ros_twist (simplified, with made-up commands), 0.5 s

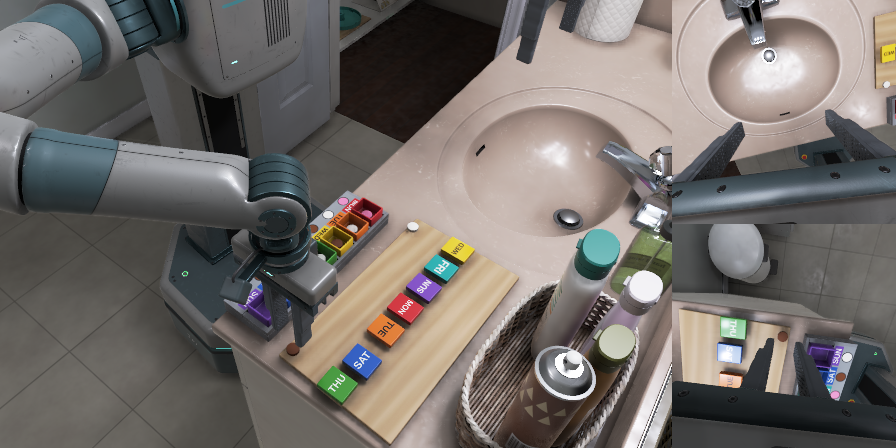R 567 -332 63, -1 1 -100, -99 -10 1, 32. L 550 282 243, 0 0 -100, 0 -100 0, 128. Camera 899 -579 726, -47 48 -74, 71 70 0

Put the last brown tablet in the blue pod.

right_twist: {linear: {x: 0.003, y: -0.002, z: -0.014}, angular: {x: 0.00, y: 0.00, z: 0.00}}
right_gripper: {position: 0.032}
left_twist: {linear: {x: 0.000, y: 0.000, z: 0.000}, angular: {x: 0.00, y: 0.00, z: 0.00}}
left_gripper: {position: 0.128}
